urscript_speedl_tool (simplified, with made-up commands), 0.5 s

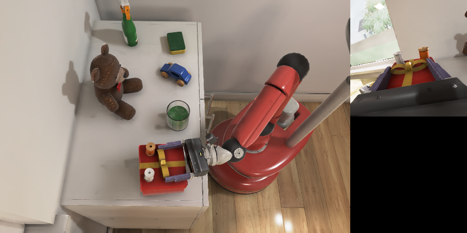R -22 811 249, -96 -13 -23, -24 3 97, 91. Camera 1770, 1 89 45, 100 -1 0

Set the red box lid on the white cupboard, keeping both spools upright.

speedl(in_tool([0.002, 0.004, -0.001, -0.02, 0.00, 0.32]), a=5)
rq_move(68)
